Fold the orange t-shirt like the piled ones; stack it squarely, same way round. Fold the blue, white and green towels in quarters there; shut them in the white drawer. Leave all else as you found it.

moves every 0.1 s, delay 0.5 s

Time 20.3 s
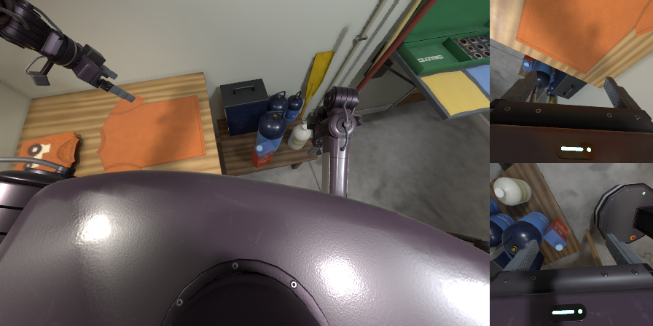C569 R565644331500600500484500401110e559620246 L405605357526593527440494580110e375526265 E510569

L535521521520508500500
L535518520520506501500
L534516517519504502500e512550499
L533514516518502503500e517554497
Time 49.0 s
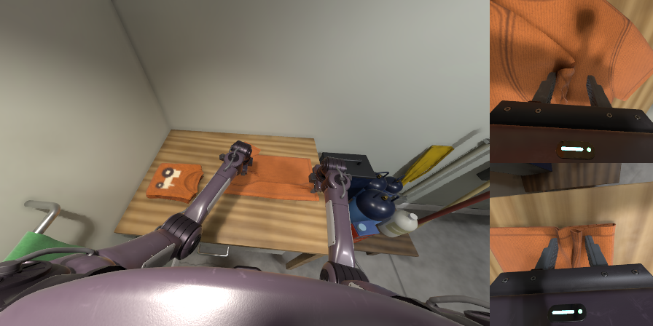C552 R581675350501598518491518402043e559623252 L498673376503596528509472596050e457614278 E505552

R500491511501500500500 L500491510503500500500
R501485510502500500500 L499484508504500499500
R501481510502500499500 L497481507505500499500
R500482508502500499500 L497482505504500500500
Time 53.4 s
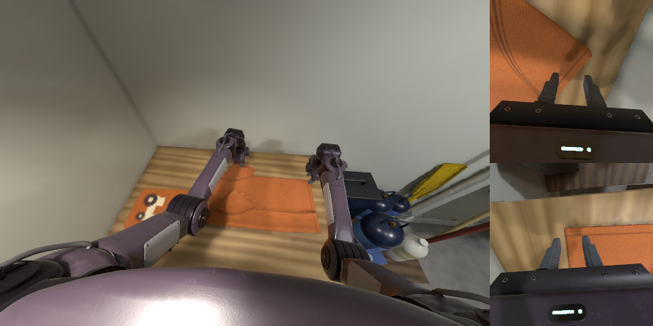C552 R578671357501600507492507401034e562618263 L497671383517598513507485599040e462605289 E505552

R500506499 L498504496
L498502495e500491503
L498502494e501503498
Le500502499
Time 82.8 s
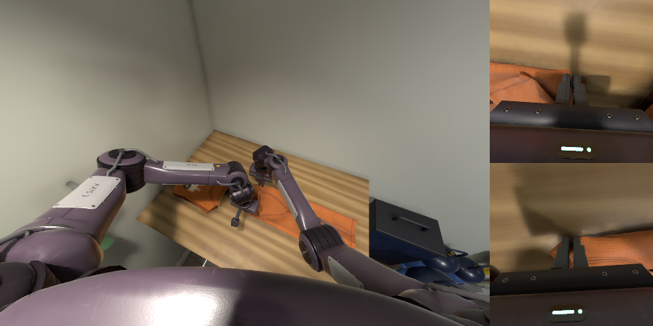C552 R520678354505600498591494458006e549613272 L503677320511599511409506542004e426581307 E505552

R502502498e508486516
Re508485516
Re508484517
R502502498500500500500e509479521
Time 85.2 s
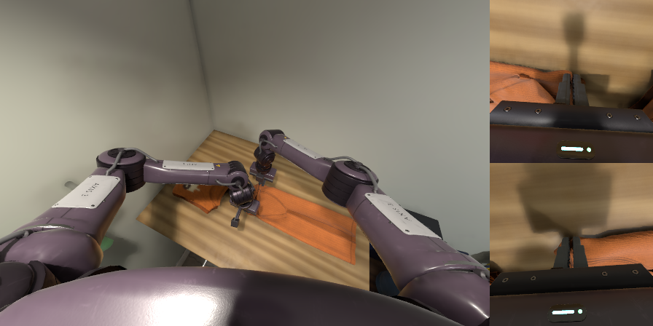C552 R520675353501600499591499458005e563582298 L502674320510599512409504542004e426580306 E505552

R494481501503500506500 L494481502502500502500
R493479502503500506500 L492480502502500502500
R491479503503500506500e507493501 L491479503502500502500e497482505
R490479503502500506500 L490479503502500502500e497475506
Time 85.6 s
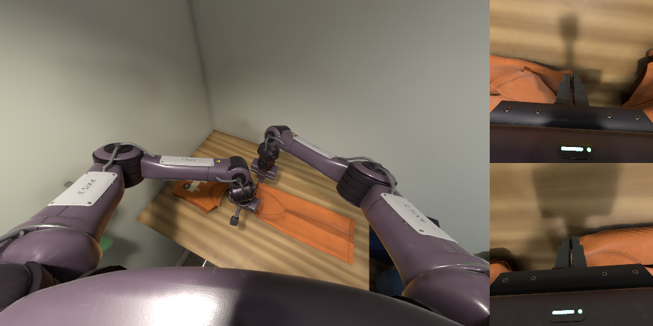C552 R519669354494600503590507458003e569582298 L501669320507599515409499542004e426577308 E505552

R489478503502500506500 L489478504502500502500e496474505
R488478504503500506500 L487478504502500502500e494471504
R487479504503500506500 L487479505e494471502
R486480505503500505500 L487480505501500502500e493474501
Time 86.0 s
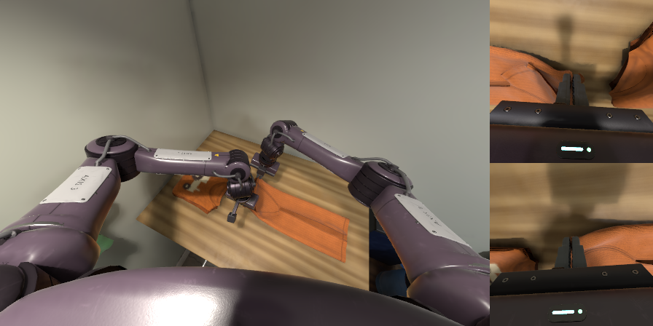C552 R516660355485599508589517458003e576581296 L498660322504598518409496542004e424572309 E505552

R486480505503500505500 L486481505502500502500e494475500
R485481505502500505500 L485482505502500502500e495475499
R486483505502500505500 L486483505501500502500e493481497
R485483506503500506500 L486483506501500502500e493479496
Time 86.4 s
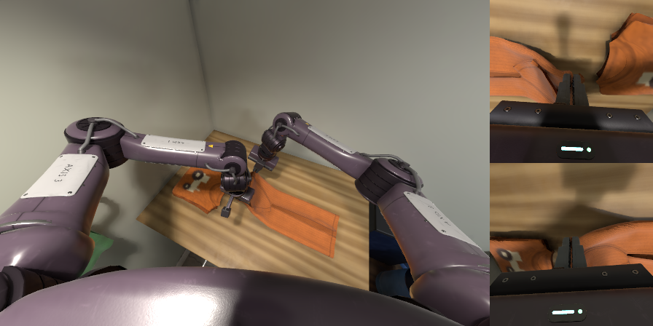C552 R510650358475596512587528459003e579578297 L492650324501598522410492542004e421557311 E505552

R485486505503500505500 L485485505501500502500e492478495
R486486505502500504500 L486486505500500502500
R486487505502500504500 L485487506500499502500
R486488505502500504500 L486488506501500502500
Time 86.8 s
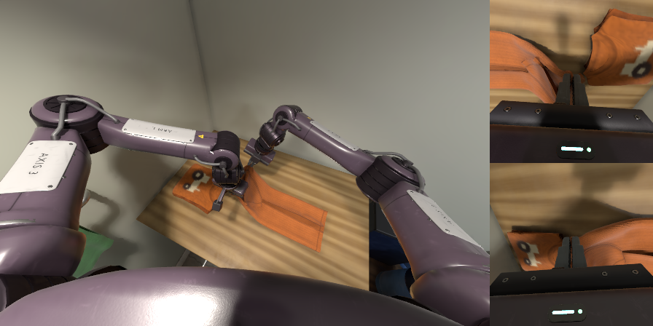C552 R505643360469594515585535460003e578577297 L487643327499597524410489542004e419549310 E505552

R487489505502500504500 L487490504501500502500e494487495
R488490505502500504500 L488491504501500502500e496483495
R490492503502500503500 L490491504e496488495
R492493502501500502500 L492493503501500501500
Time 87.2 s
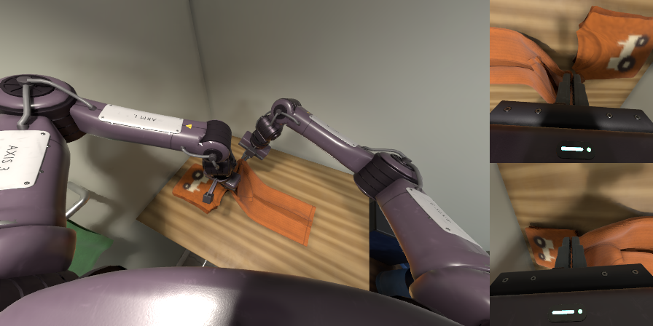C552 R498636363462591518582542461003e576576298 L480636329497597524410486542004e415540308 E505552

R495495501501500502500 L495496501
R499498500
hold
R502500498500500500500
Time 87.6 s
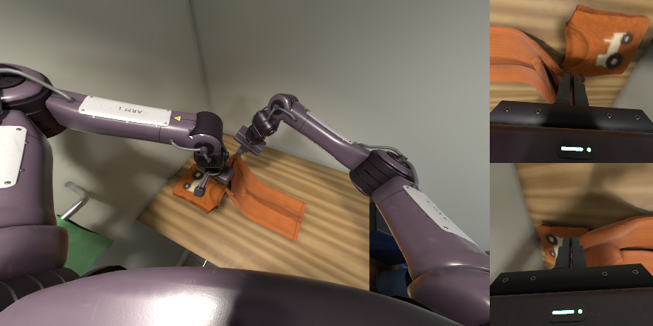C552 R491631366456588520579548463003e573575299 L474631333494596526411484542004e411534305 E505552

hold
hold
R501499498
hold
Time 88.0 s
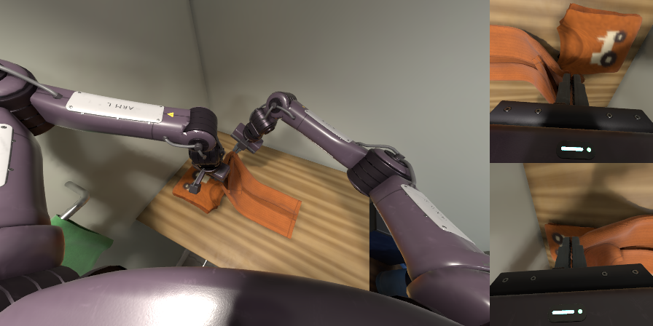C552 R489629367455587521578550463003e573574300 L472629333494596526411483542004e410533304 E505552

R501499498
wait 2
R506499496500500499500 L507499496
R511499494499500498500 L512499493500500500500
R514499492 L515500491499500499500
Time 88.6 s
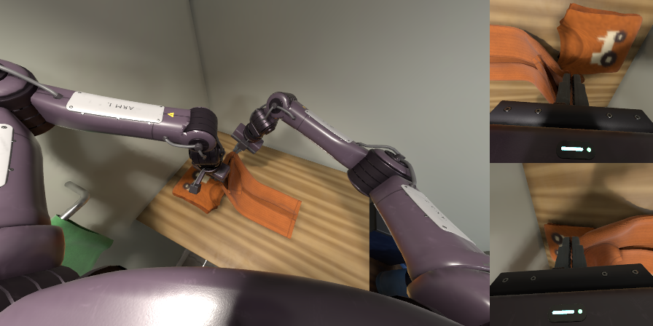C552 R490630367455587521579550463003e573575300 L472629333494596526411483542004e410533304 E505552

R514500491499500498500 L516500491
R515501491499500497500 L517499491499500498500
R515500491499500497500 L517500490
R517501490498500497500e510494498 L518501489499500498500
R518502490498500497500e512491498 L519500489499500498500
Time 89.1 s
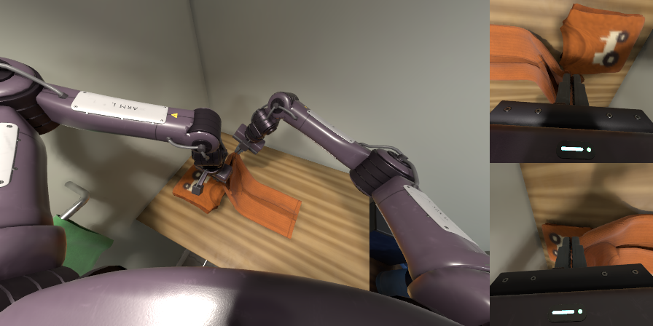C552 R492630366456588520579548463003e575574299 L474629332494596526411483542004e412533305 E505552

R518503490499500497500e512492498 L520500489499500498500
R518504489498500497500e511492498 L520502488499500498500
R519503489498500496500e511490498 L521502488499500497500
R519504489498500496500e510491498 L521503489499500497500
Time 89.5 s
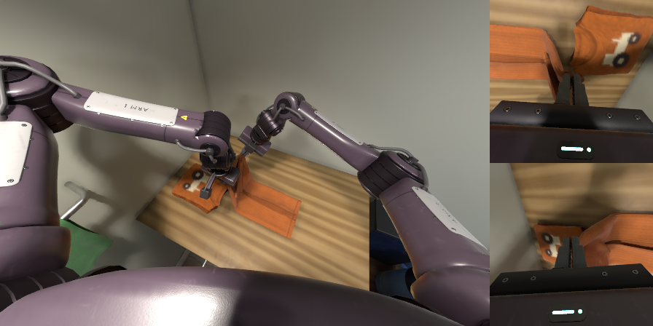C552 R498630362460589519581545462003e579575298 L481630329496597525410486542004e417534307 E505552

R519507488498500496500e510493497 L520506488499500497500
R519510488498500495500e509493497 L520509488499500496500
R519513488498500495500e507497497 L520512488499500496500
R519514489498500495500 L520515488499500497500
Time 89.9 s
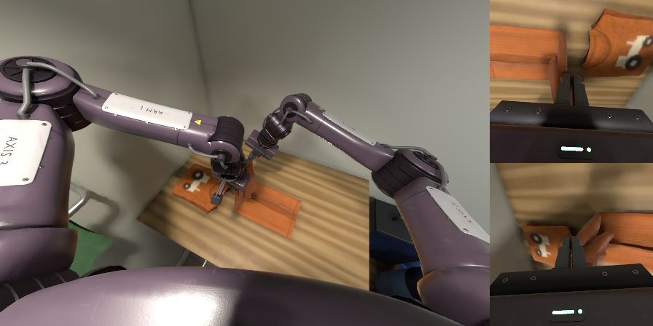C552 R506632358464592517583540461003e585571297 L490631324499597523410490542004e423535310 E505552

R519516488498500495500 L520517488499500497500
R519516489498500496500 L519517488499500498500
R519516489498499496500e505498498 L519516488e521511503
R518516488497499495500e504494499 L519516488500500499500e523510502
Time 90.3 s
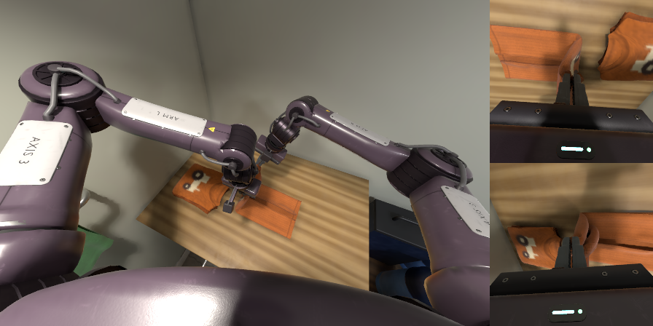C552 R516636353471595514586532460003e591568295 L500634319505598521409496542004e430539313 E505552

R517516489498500495500e503497499 L519516489
R517516490498500495500 L518517489
R517517490498500495500 L517518489
R516517490498500496500 L516517490
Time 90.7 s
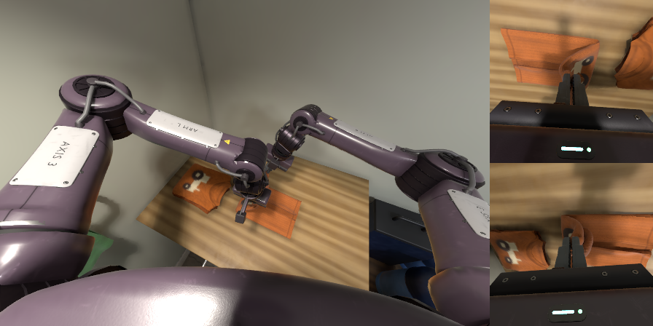C552 R523642349477597511587526459003e594569293 L508641315508598519409499542004e436544314 E505552

R515517490498500496500 L516517490
R515516491498500496500 L515517490e516518497
R514516491498500496500 L514517491e512524496
R513516491499500496500 L513516492500500500500
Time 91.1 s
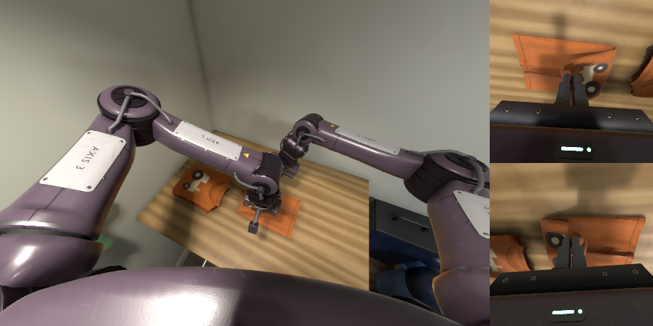C552 R531650345484598508589518459003e596568292 L517649310509598519409500542004e447549315 E505552

R512515492499500496500 L512516492
R512515492499500497500 L512515492499500500500e511519494
R511514492499500497500 L510515493e508523493
R510513493499500497500 L509514493499500500500e508520493
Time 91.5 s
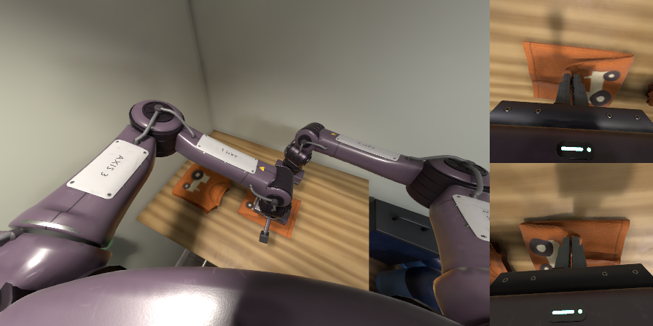C552 R539659341490599504590511458003e598570290 L525658306509598519409500542004e457559313 E505552

R509512494499500497500 L509513493499500500500e507518493
R508512494499500498500 L508512494499500500500e505521492
R507510495499500498500 L507511495499500500500e504518493
R506508495 L505509496499500500500e504513494
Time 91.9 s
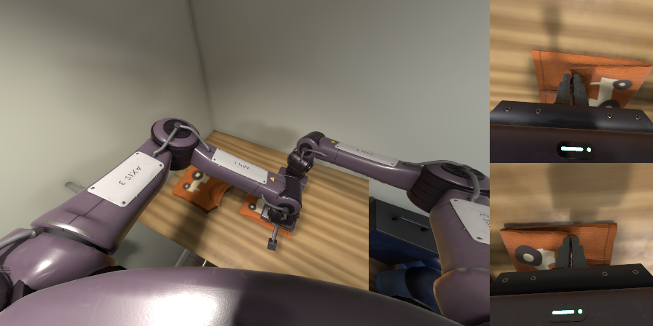C552 R545665338495600502591506458003e599572288 L530665303508598518409500542004e461565311 E505552

R503504497 L503505497e503507496
R501501498500500499500 Le501503498
hold
hold
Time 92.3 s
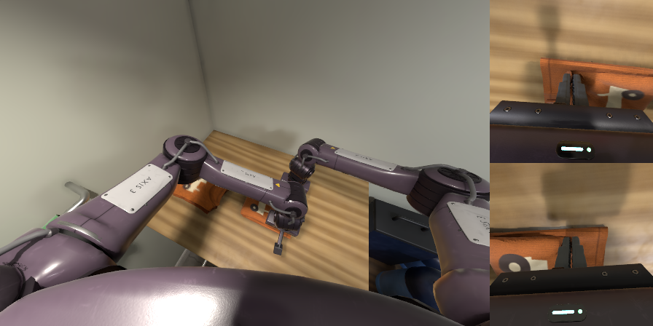C552 R549671335498600501591502458003e599574287 L535671301508598517409500542004e464574308 E505552

hold
hold
R499500500
R498500500
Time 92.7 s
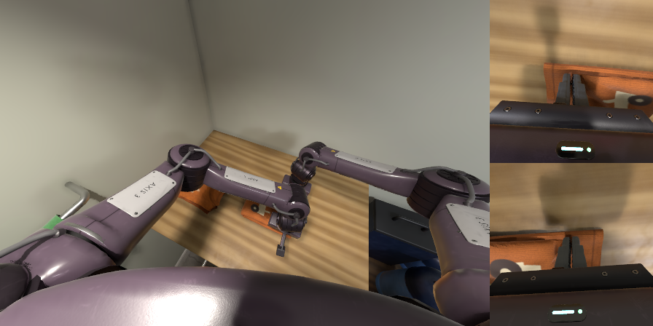C552 R551674335499600500591501458003e599575287 L537674300507598516409500542004e465578307 E505552

hold
hold
hold
R499498499500500500540 L499498498500500500540
R499496499500500500540 L499497499500500500540
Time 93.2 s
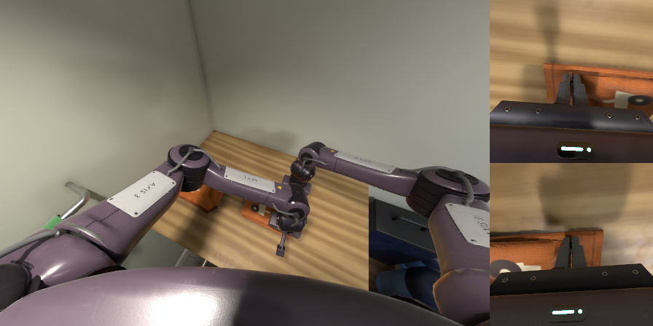C552 R551674335500600500591500458003e599575287 L537674300507598516409500542004e465578307 E505552

R499495499500501499540 L499496499500500500540
R499496499500501499540 L499496499499500500540
R499497499500500500540 L499497499499500500540
R499498500500499500535 L499499500500500500536
hold
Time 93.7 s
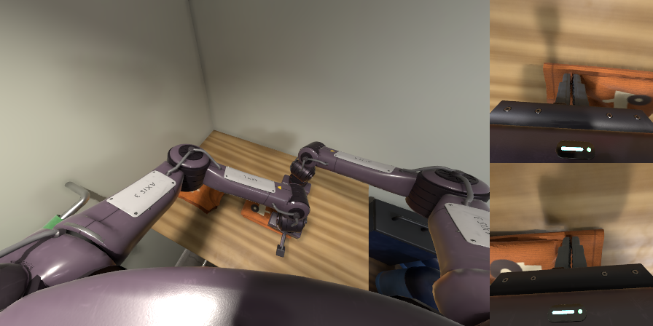C552 R551674335499600500591501458003e599575287 L536673300507598516409500542004e465578307 E505552

hold
hold
hold
hold
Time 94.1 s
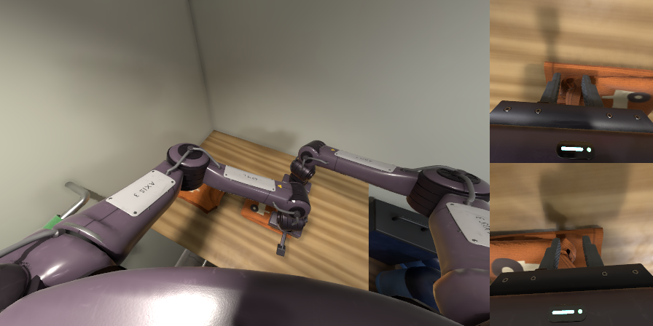C552 R551672335500600500591500458043e599574287 L537672300507599515409500542044e465578307 E505552

hold
hold
L497499499
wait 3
R490495501498500496500 L496497503501505495500
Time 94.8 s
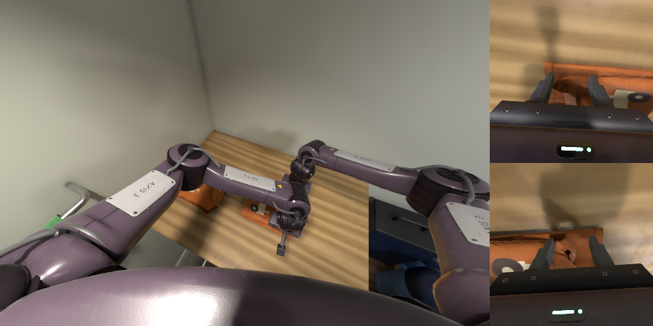C552 R551672335500600500591500458056e599574287 L537672300507599515409500542056e465578307 E505552

R481492503496500492500e467495524 L493495506501509491500
R483496502495500492500e467494522 L493497505501507491500
R492501499496501494500e477496514 L496502502501504493500
R499504496496501495500e481498510 L501504500501503494500
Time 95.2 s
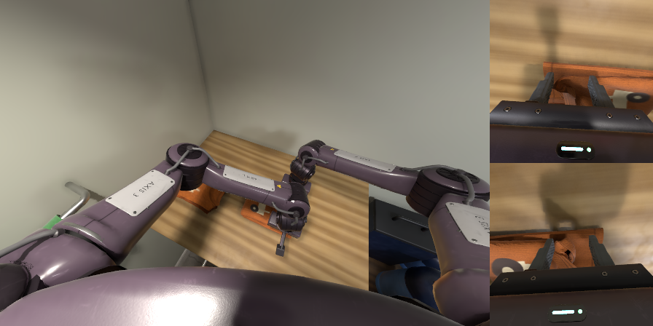C552 R551672335500600500591500458056e599574287 L536672300507599515409500542056e464578307 E505552

R502504495496500496500e482498509 L503503498500503495500
R506503493e493494505 L506501497500502497500
R511501493e503491502 L509501495
R514499493e507491500 L511500493
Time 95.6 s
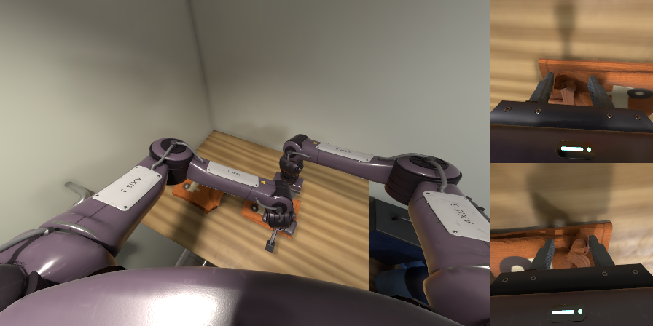C552 R546671336510599494590489458056e590572294 L535671302519597515414509551056e456576309 E505552

R513499492500500500500e508495498 L512499493
R513500492 L511500493
R513500492 L511500494
R513500492 L511499494
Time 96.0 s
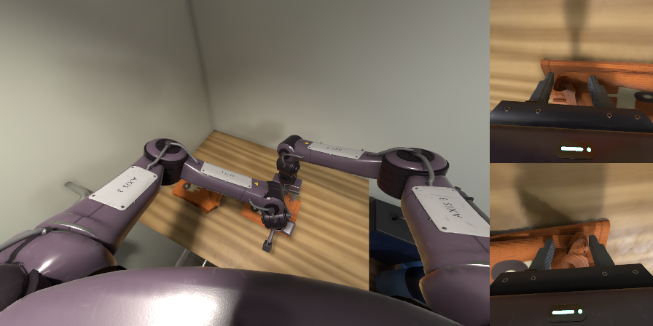C552 R547673334514598489589483458056e585570297 L537673301526596515417514554056e452577310 E505552

R514500492 L511499494
R513499492 L511499493
R513499492 L511500493
R513500492 L511500493
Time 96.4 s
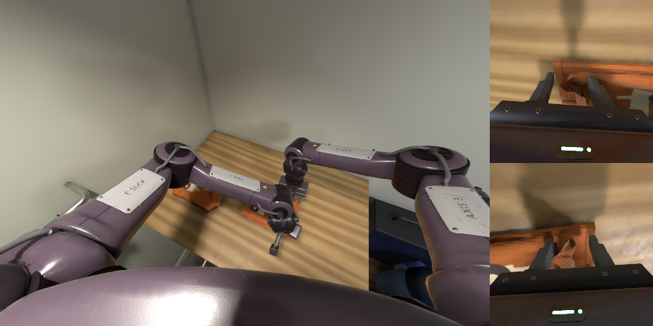C552 R554673331514598490589483458056e591567295 L542673299525596515417514554056e458579308 E505552

R513500493 L510499494
R513500493 L510499494e508507494
R513499493 L511500494e508510492
R513499492 L511500493e509509492
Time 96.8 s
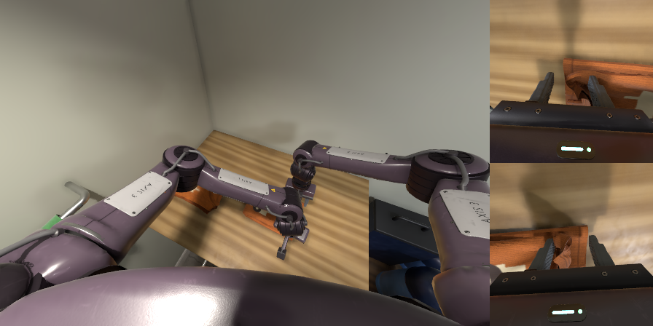C552 R559673328514598490589483458056e595567293 L547673296525596515417514554056e461580307 E505552

R513498493 L510498493e508508493
R510492495 L508491494501500501500e506508493
R506485497501500501500 L504485495e505508493
R505482499501500502500 L503483495501500502500e505506494
